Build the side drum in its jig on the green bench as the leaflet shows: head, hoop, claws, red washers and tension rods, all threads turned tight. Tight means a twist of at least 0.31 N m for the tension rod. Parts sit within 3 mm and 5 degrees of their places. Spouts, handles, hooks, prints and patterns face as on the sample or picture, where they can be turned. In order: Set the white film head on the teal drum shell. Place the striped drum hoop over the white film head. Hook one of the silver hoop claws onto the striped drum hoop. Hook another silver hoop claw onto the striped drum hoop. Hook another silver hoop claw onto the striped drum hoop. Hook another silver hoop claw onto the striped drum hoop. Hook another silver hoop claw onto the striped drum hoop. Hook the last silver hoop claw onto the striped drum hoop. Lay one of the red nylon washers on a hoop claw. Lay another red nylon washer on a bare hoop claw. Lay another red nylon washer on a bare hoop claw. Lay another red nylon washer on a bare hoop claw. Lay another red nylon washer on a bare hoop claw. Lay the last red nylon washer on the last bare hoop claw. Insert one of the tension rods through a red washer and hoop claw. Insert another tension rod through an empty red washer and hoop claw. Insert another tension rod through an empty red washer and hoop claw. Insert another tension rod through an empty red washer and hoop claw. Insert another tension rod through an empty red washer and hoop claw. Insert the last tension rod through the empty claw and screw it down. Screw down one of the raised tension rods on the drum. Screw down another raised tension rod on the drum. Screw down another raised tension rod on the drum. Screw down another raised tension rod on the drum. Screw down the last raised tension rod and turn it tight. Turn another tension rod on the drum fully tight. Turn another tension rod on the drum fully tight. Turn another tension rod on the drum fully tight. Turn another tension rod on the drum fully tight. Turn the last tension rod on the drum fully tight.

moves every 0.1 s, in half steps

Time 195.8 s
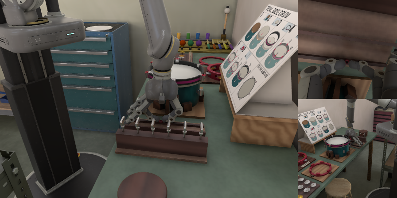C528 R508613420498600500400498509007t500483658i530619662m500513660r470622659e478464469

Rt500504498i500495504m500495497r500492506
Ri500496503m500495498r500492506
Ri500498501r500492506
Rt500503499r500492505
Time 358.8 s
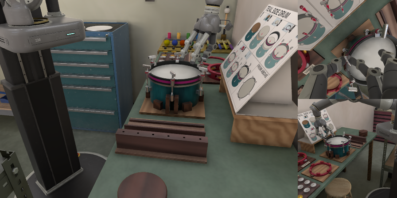C528 R557571481488599491423484438008t500484676i530595676m500515679r470595676e473470499

R498498499498468499500t500497500m500503500
R498492499500458500500t500496500i500502499m500504500r500502499
R498486499500454500500t500494500i500515492m500505500r500515492
R494474495500450500500t500496500i500517491m500503499r500520489
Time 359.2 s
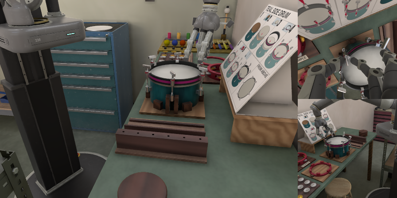C528 R557569480492599487447484416017t500479676i530603672m500520679r470603672e471466500

R488462492500444500500i500516490r500520488
R478460476500436500500i500515489r500515489
R467466464500428500500i500513490r500510492
R458478450500420500500
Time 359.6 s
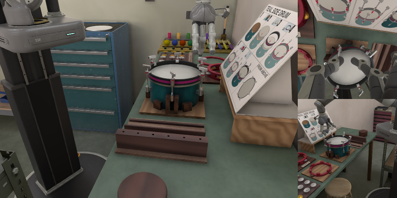C528 R551561474500599484497484401019t500478676i530621660m500520678r470621661e464452497

R451490445500414500500i500505496r500505496
R449498441500408500500r500503497
R446500438500406500500
R448500439499408502500r500503497
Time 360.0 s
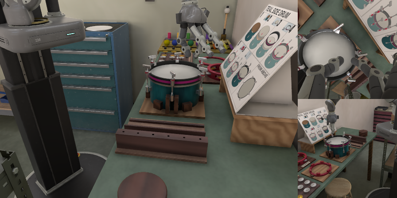C528 R540561461510599488562484424019t500478676i530624657m500520678r470622660e455435484

R451498440499410502500
R454498444500414500500
R455500447500420500500
R455502447499422502500
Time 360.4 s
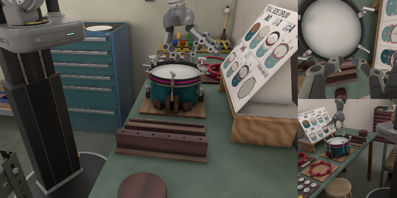C528 R531561450516599495594484471019t500478676i530624657m500520678r470622659e448426466

R458506448501422503500
R463514453502428501500
R467524457500438500500
R477530471500456500500
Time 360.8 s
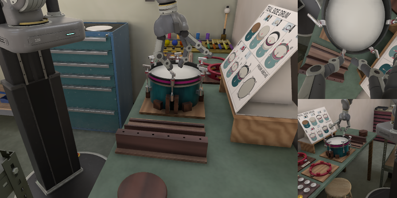C528 R522565439516599504594484529019t500478676i530624657m500520678r470622659e444424450

R487536485502476501500
R495530496
R499518497500498500500
R500510500
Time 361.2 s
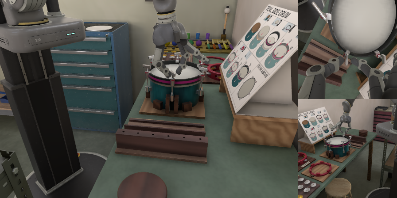C528 R521570438515599506592484536019t500478676i530624657m500520678r470622659e446427445

hold
R500500500
hold
hold
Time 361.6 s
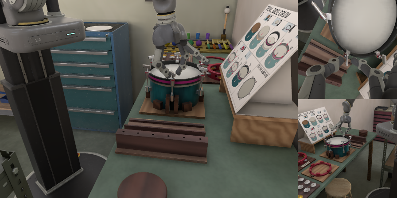C528 R521570438515599506592484536019t500478676i530624657m500520678r470622659e447427445

R499500502t500505500m500495500r500502498
R498500504500502500500
Rm500495500
R497498501500502500500t500505500m500495500r500503497
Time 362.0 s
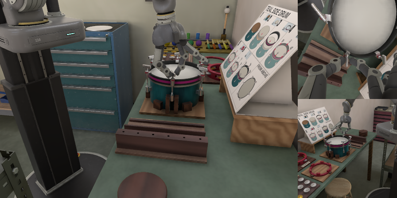C528 R520570439515599505592484535010t500482676i530624657m500515678r470621660e446427445

R498500499t500505500m500495500
R500500500500504500500m500495500
R500500500500516500500t500499500m500498500
R500500500500530500500t500510496i500497502m500485493r500502498
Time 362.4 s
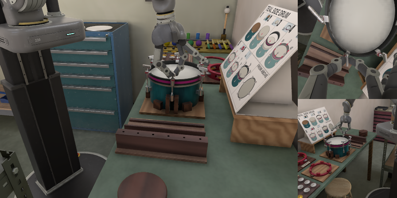C528 R520570439516599504595484526005t500484676i530624657m500512679r470621661e446427446

R499502502500548500500t500520490i500493506m500470483r500499501e507498544
R499502502500564500500t500528485i500492506m500460474r500495504
R501500503500578500500i500492506r500493505
R501500503500588500500i500492506m500460475r500492506
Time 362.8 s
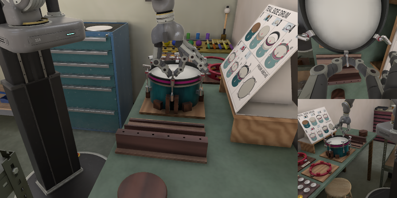C528 R520571439515599496595484474001t500487675i530615664m500511677r470614666e448427457

R502500501497584501500i500492505r500492505
R502500501497576501500i500492505r500492505
R502500501500572500500i500492505r500493504
R502500501500572500500i500492505r500493504
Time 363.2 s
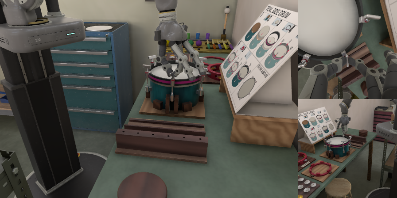C528 R520571439510599489564485425001t500487675i530605671m500510677r470605671e451429471

R502500501498572499500i500492504r500493504
R500500500498572499500i500491504r500494503
R500500500500570500500
R501500498500570500500i500496502r500497501
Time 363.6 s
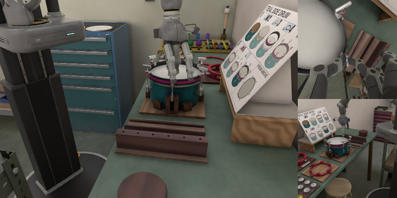C528 R520571439502599485515485402001t500487675i530596675m500510677r470598675e454434482

R503500499500572500500r500497501
R503500499498572499500r500497501
R501500498498572499500e519536538
R501500498500570500500
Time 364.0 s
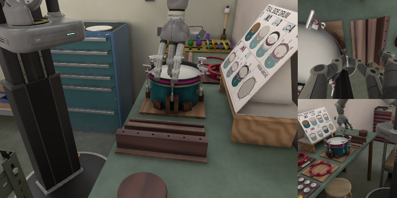C528 R521571439494599485460484410001t500487675i530595676m500511677r470595676e458441491

R501500498500570500500
R501500498500572500500
R501500498500572500500
R501500498500572500500
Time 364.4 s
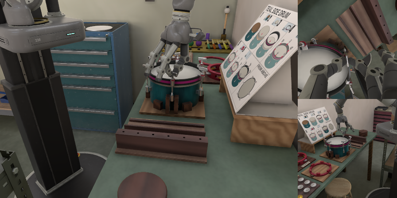C528 R521571439487599491418484444001t500487675i530595676m500511677r470595676e462448495

R499500497500572500500
R499500497500572500500
R499500497500572500500
R499500497500572500500
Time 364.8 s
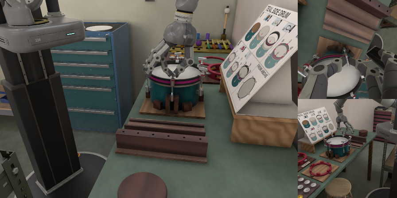C528 R521571439485599498402485489001t500486675i530595676m500511677r470595676e466454496

R499500497500570500500
R499500497500568500500
R498500499500544500500
hold
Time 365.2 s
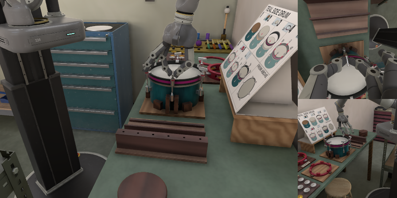C528 R521571439486599505407485534001t500487675i530595676m500511677r470595676e468458497

hold
hold
hold
hold
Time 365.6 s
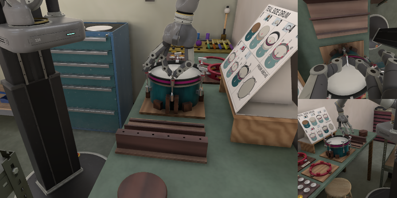C528 R521571439486599505407485534001t500487675i530595676m500511677r470595676e468458497

hold
hold
R498500499500502500500t500514494m500478490
Rt500501500m500499500
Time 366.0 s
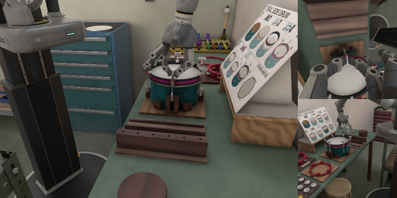C528 R521571439486599505408485535001t500486675i530595676m500511678r470595676e468458497

R498500499500504500500t500498500m500501500
R498500499t500497500m500502500
R498496499500500500500t500497499m500503499
R500488500500492500500t500494500i500508496m500507500r500508496
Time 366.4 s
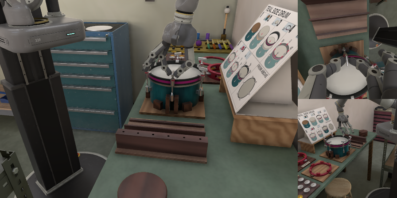C528 R521570439486599505408485535008t500482675i530595676m500514677r470595676e468458497

R500478500500474500500t500493500i500519490r500517491
R499470502500456500500t500496501i500520488r500517490
R501468503500440500500i500518488r500516489
R499474502499426502500i500512491r500514490
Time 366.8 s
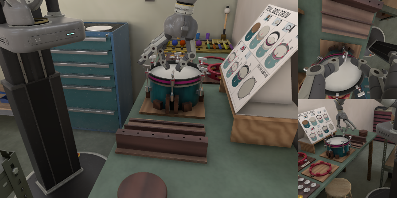C528 R520564439485599500401485498019t500477676i530618663m500520678r470615664e465452496

R499480502499416502500i500508493e477468497
R501486503500410500500i500505496r500506495e476466495
R499490502500408500500r500502498
R498492499500408500500r500502498
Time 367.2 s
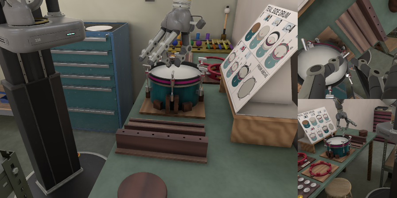C528 R520561439488599490426484434019t500478676i530625657m500520678r470621660e459444494

R497494501500410500500r500504496
R499496502500410500500
R499498502500410500500
R498500499500408500500r500504496
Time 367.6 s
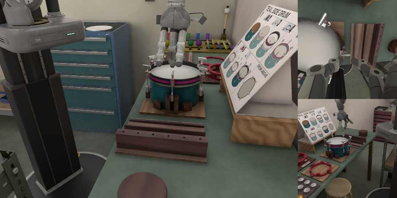C528 R521561439498599484487484402019t500478676i530625657m500520678r470622660e453435489

R496500498500406500500
R496502498500408500500
R498504499500408500500
R498506499500408500500
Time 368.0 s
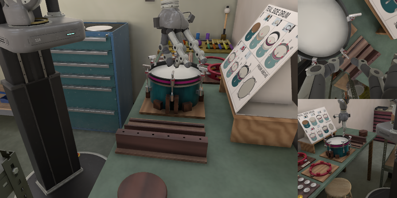C528 R520561439509599486556484419019t500478676i530625657m500520678r470622660e447427478

R498510499502408501500
R499512497502412501500
R499518497501424498500
R498524499501440498500
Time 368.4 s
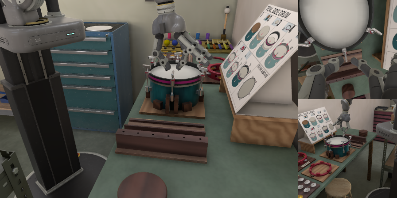C528 R520564439515599493591484462019t500478676i530625657m500520678r470622660e445424465

R498528499502462501500
R500528500502482501500
R500522500500494500500
R498512499
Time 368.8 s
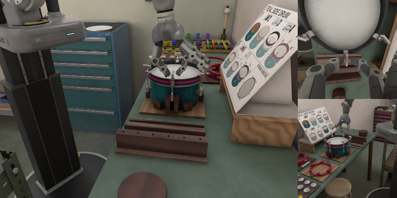C528 R520570439515599496597484481019t500478676i530625657m500520678r470622660e448427460

hold
hold
hold
R500500500t500505500m500495500r500503497
R502500501
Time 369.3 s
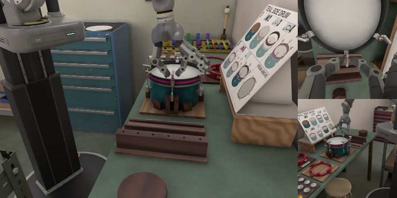C528 R520571439515599496597484480015t500479676i530625657m500518678r470621660e448427459

Rt500505500m500495500
Rt500505500m500495500
Rt500505500m500495500
Rt500501500m500495500
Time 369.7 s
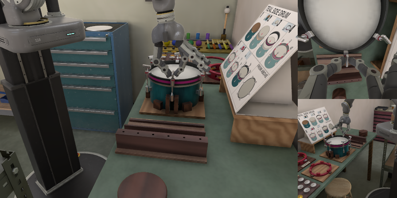C528 R520571439515599496597484480005t500484676i530625657m500512678r470621660e449427460

Rm500498500
Rt500511495i500498501m500485493r500502498
Rt500522489i500495504m500470483r500499501
Rt500530484i500493506m500460473r500495504
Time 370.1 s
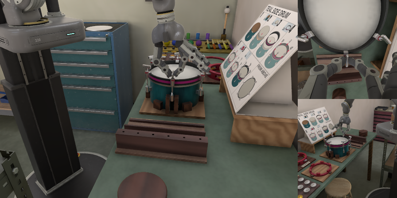C528 R520571439515599496597485480002t500485675i530622659m500510678r470619662e449427460

Rt500528485i500492506m500461474r500493505
Ri500492506m500461475r500492506
Ri500492506r500492505
Ri500492505r500492505
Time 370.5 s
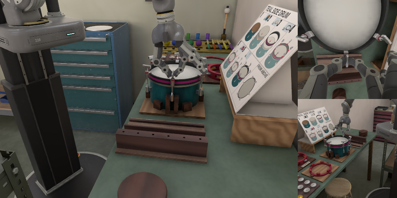C528 R520571439515599496597485480001t500486675i530612667m500510677r470609669e449427460

R500498500500508500500i500492505r500493504
R500498500500520500500i500492505r500493504
R500498500501538498500i500492505r500493504e505504536
R500500500500556500500i500492504r500494503
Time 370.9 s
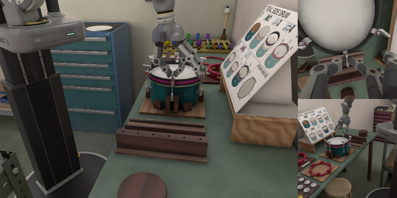C528 R520571439514599494590484460001t500486675i530602673m500510677r470601674e449427464

R502500501500566500500
R502500501498570499500r500497501
R502500501498574499500i500497501m500460474r500497501
R502500501500574500500
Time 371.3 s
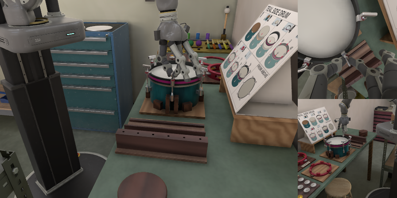C528 R520571439510599488562484423003t500486675i530597675m500512678r470597675e452431476

R503500499500574500500
R503502499500576500500
R504502500498568499500
R502500501500478500500t500528486m500452470r500499500
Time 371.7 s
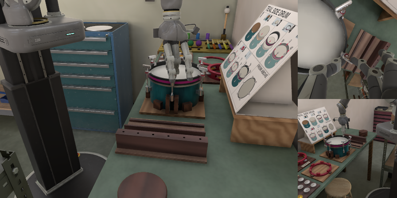C528 R520571439503599484526484405012t500484676i530595676m500520680r470596676e455436485

hold
Rm500450469
R500500500500508500500
hold
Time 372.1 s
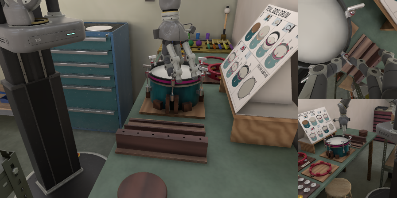C528 R520571439506599486540485410009t500484676i530595676m500516679r470595676e454433481

Rm500453470
hold
hold
R501500498500496500500t500516493m500471486
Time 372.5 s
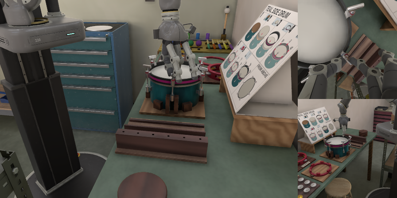C528 R520571439506599486541485410009t500484676i530595676m500516679r470595676e454433481

R501500498500486500500t500501499m500497499
R501500498500472500500t500498500m500501500
R500500500499458497500t500497500m500503500
R500496500501448498500t500497500m500504500
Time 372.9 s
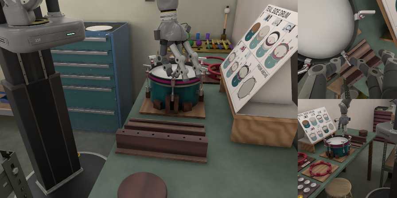C528 R520571439510599488563484424013t500482676i530595676m500518680r470595676e452431477

R500490500500444500500t500495500i500507497m500505500r500507497
R502480505500440500500t500497500i500518490m500503499r500518490
R503472517500436500500t500498500i500520488m500501499r500520489
R505474536500430500500t500499500i500516489m500499499r500519487
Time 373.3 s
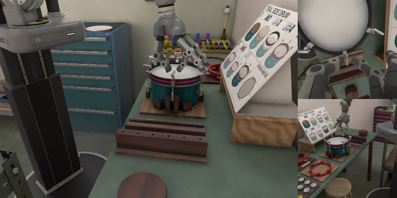C528 R521567441514599492589484457020t500479676i530610668m500521679r470610668e447426468

R508480555502422501500i500513490r500513491
R513488569502416501500i500509493r500509493
R516496577500412500500i500506495r500505496
R516498581500410500500r500502498
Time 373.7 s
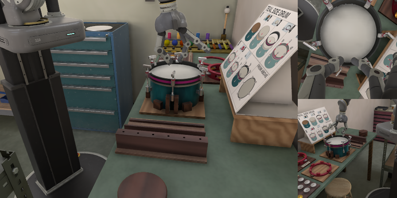C528 R524564458515599503595484528019t500478676i530623658m500521678r470624658e445424462

R517498584502408501500i500502499e514510485
R518498582502408501500r500502498
R518498582502408501500r500504496
R518496582502406501500r500504496
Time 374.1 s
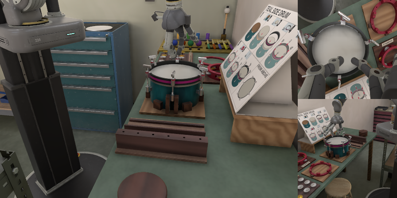C528 R528563477508599513553485583019t500478676i530625657m500521678r470622659e449427458

R518498582500408500500
R518500582501410498500r500504496
R517504579502412501500
R514512567502426501500
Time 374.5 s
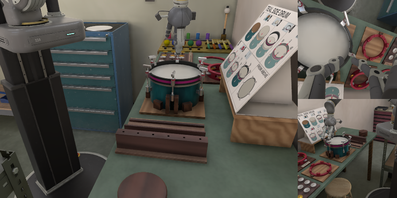C528 R531564495498599515488485598019t500478676i530625657m500521678r470622660e457434458

R512522553500442500500
R507528532500464500500
R503528517503484499500
R502520505501494498500
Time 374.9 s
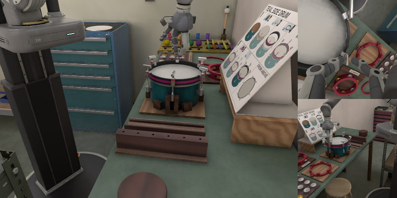C528 R533569501494599514465484592019t500478676i530625657m500521678r470622660e464442459

R498512499
R497506501
hold
hold
hold
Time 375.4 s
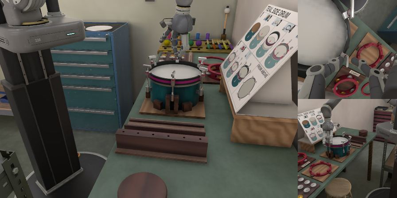C528 R532571501495599514464485592019t500478676i530625657m500521678r470622660e465442459

R502498501t500504500m500495500r500503497
Rt500505500m500494500
Rm500494500
Rt500505500m500494500
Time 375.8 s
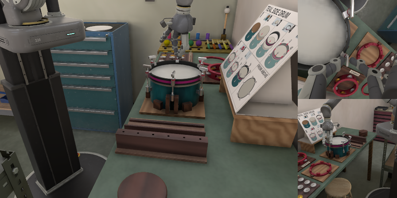C528 R533571501495599514464485592009t500482676i530625657m500515678r470621660e465442459

Rt500505500m500494500
R500498500500502500500t500505500m500494499
R500498500500514500500t500501500m500497499
R498500499500530500500t500510495i500497503m500482491r500502499e491490513
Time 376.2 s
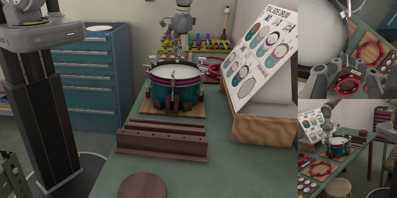C528 R533570501496599515472485595004t500485676i530625657m500512679r470621660e464442460

R498500499500548500500t500520489i500493506m500467481r500498502
R497500501500564500500t500527485i500493506m500458473r500494505
R497500501500580500500i500492506r500492506
R497500501500590500500i500492506r500491506
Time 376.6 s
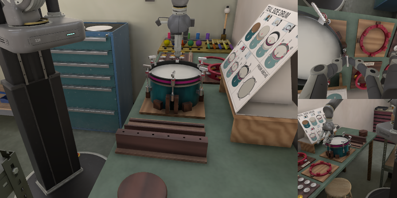C528 R533571501504599515525485596001t500487675i530616664m500510678r470615665e461438465

R497498501500586500500i500492506r500493505
R499498502500576500500i500492505r500492505
R499498502500572500500i500492505r500492505
R499498502500572500500i500493504r500492504
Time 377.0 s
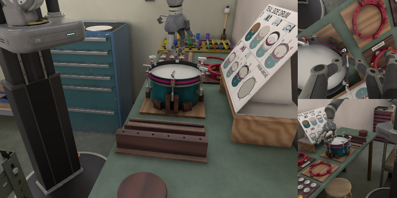C528 R532571501511599510575485565001t500487675i530606671m500510678r470605671e456434474

R499498502500572500500i500493504r500493504e482492556
R499498502500570500500i500494503r500494503
R499498502498570499500i500495503r500494503
R500498500498572499500i500496502
